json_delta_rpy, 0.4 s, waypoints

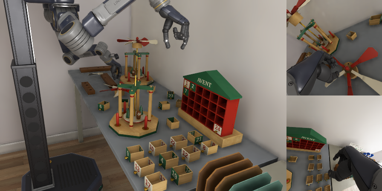R 404 -622 444, 0 0 -100, 86 -50 0, 22, tips 15 21 124, 15 73 126, 7 43 74, -10 40 66, -21 39 59. L 419 80 115, 1 -1 -100, -87 -48 -1, 16, tips 15 -32 124, 23 -62 126, 6 -63 126, -10 -40 66, -22 -39 59. Base. Camera -63 -1313 568, 41 83 -37, 90 -43 4

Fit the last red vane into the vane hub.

{"right": {"position": {"x": 0.2, "y": -0.9, "z": -0.7}, "thumb": {"thumb_x": 0.1, "thumb_y": 0.1, "thumb_z": 0.0}, "index": {"index_x": 0.5, "index_y": -0.1, "index_z": -0.8}, "middle": {"middle_x": 0.0, "middle_y": 0.1, "middle_z": 0.2}, "ring": {"ring_x": 0.0, "ring_y": 0.0, "ring_z": -0.3}, "little": {"little_x": 0.2, "little_y": 0.0, "little_z": 0.0}}, "left": {"position": {"x": -2.2, "y": 3.7, "z": -52.8}, "rotation": {"roll": 0.5, "pitch": 0.5, "yaw": -0.1}, "thumb": {"thumb_x": 0.1, "thumb_y": -0.6, "thumb_z": 0.1}, "middle": {"middle_x": 0.0, "middle_y": -0.1, "middle_z": 0.0}, "ring": {"ring_x": 0.0, "ring_y": 0.0, "ring_z": -0.4}, "little": {"little_x": 0.5, "little_y": 0.2, "little_z": 0.0}}, "base": {"forward": -0.1, "left": 0.0, "turn_left": 0.0}}
